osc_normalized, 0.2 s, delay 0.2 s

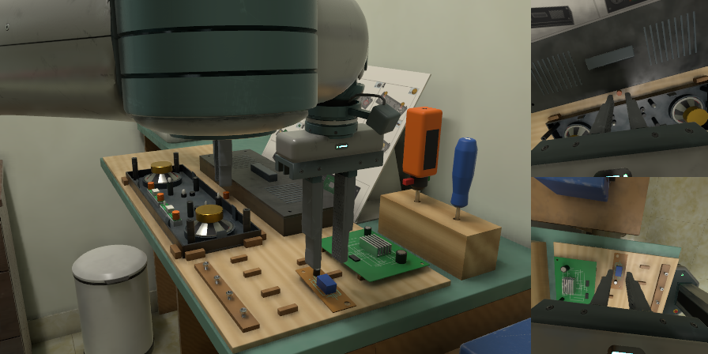R 497 -435 868, 0 0 -100, -99 16 0, 30. L 569 -36 854, 0 0 -100, -27 -96 0, 27. Base. Camera 97 -878 1167, 54 78 -31, 82 -57 -1

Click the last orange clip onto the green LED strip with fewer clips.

[0.000, 0.000, 0.000, 0.000, 0.000, 0.000, 0.54, -0.001, 0.001, -0.009, 0.000, 0.000, 0.000, 0.58, 0.000, 0.000, 0.000]
